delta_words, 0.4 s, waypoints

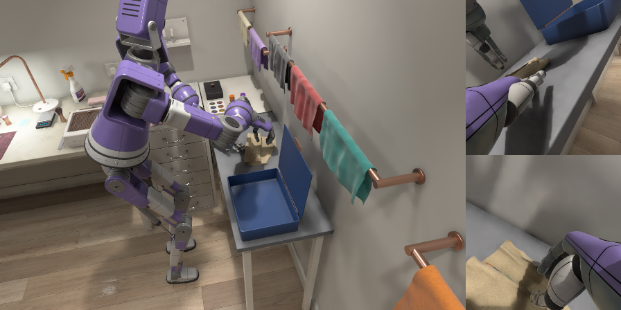R 80 974 1229, -6 100 -1, 100 6 0, 28, tips 15 26 124, 21 69 126, 4 68 126, -13 69 121. L -113 1061 1254, 12 98 -15, -90 17 41, 28, tips 56 -104 75, 26 -140 101, 4 -153 102, -18 -145 97. Base. Camera 1757, -4 65 76, 100 6 0

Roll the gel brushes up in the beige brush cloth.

R right 40 down 9 near 1 tipaway 1 cw 3 tipright 3t500500500i500500500m500500500r500500501 L right 0t500500500i501497496m500500500r501500500 B500500500
